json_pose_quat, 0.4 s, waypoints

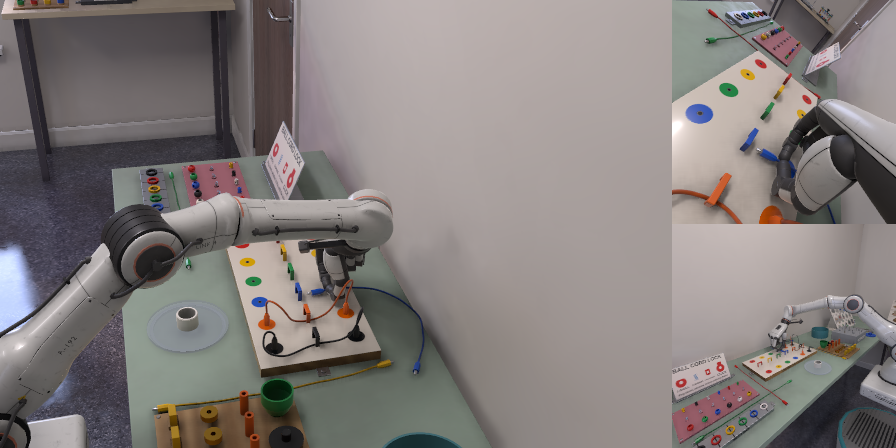R 688 325 23, 0 0 -100, 0 100 0, 0, tips 25 57 156, 28 75 157, 9 64 89, -14 61 80, -31 59 72. Base. Camera 309 -915 1002, 25 81 -53, 96 -27 4
{"arm": {"position": [0.688, 0.325, 0.023], "rotation": [0.000, -0.002, -1.000, -0.001], "gripper": 0.000, "thumb": [0.025, 0.057, 0.156], "index": [0.028, 0.075, 0.157], "middle": [0.009, 0.064, 0.089], "ring": [-0.014, 0.061, 0.080], "little": [-0.031, 0.059, 0.072]}, "base": [0.000, 0.000, 0.000]}

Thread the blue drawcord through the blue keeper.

{"arm": {"position": [0.682, 0.325, 0.024], "gripper": 0.001, "thumb": [0.026, 0.068, 0.150], "index": [0.028, 0.066, 0.152], "middle": [0.009, 0.063, 0.090], "ring": [-0.014, 0.061, 0.079], "little": [-0.030, 0.059, 0.072]}, "base": [0.000, 0.000, 0.001]}
